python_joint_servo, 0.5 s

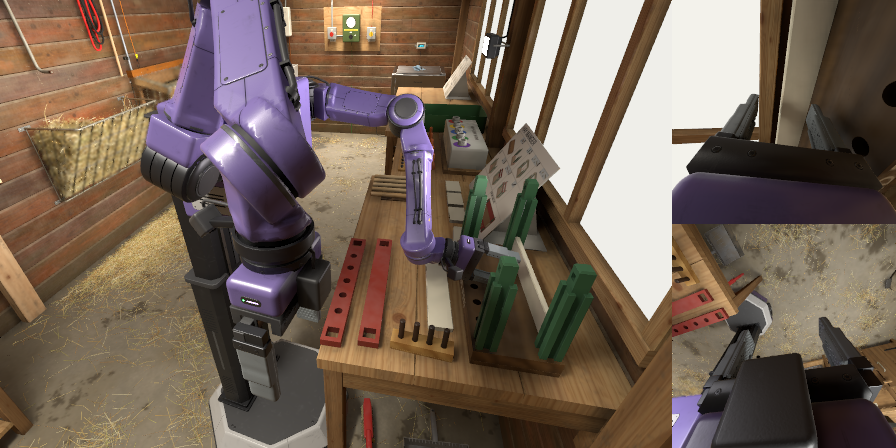R joints 158 -13 -48 115 48 -73 -39, 367 -460 328, 0 0 -100, 0 -100 0, 94. L joints 90 4 42 82 -17 90 16, 654 60 104, 97 12 -19, -20 3 -98, 68. Torso joints 836. Base. Camera 505 -679 638, -30 80 -53, 94 34 -2
right.servo_j([2.761, -0.224, -0.845, 2.013, 0.843, -1.272, -0.673])
right.gripper.move(0.094)
left.servo_j([1.566, 0.072, 0.735, 1.428, -0.296, 1.579, 0.286])
left.gripper.move(0.068)
torso.move(0.836)
base.move(0.000, 0.000, 0.000)

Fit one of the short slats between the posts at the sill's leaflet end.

right.servo_j([2.763, -0.225, -0.845, 2.012, 0.843, -1.274, -0.671])
left.servo_j([1.934, 0.335, 0.691, 1.967, 0.098, 1.251, -0.212])
torso.move(0.835)
